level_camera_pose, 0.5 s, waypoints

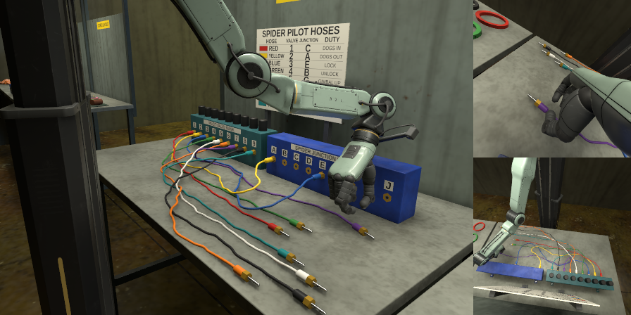R 288 370 779, 13 99 -9, -82 5 -57, 11, tips 23 35 129, 23 78 131, 8 52 89, -14 48 80. Base. Camera 415, 0 29 96, 100 0 0
R572593445513599491418505443011t500500500i500500500m500500500r500500500 B500500500

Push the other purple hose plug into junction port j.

R572603441512599491418505443011i500499500m500500499
